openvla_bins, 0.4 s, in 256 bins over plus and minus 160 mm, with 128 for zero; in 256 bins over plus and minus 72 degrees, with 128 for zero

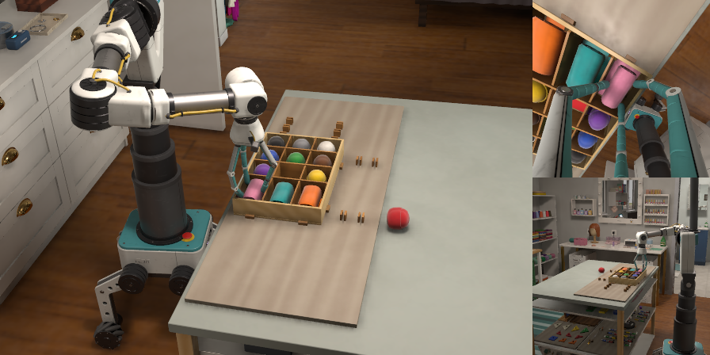R -40 24 1921, 4 82 57, -97 -11 23, 53, tips 0 -32 202, 28 17 203, -28 17 203. Base. Camera 1158, -4 -83 -56

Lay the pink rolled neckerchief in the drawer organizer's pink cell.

128 128 128 128 128 128 91 128 125 128 130 130 127 126 130 127 128 128 128
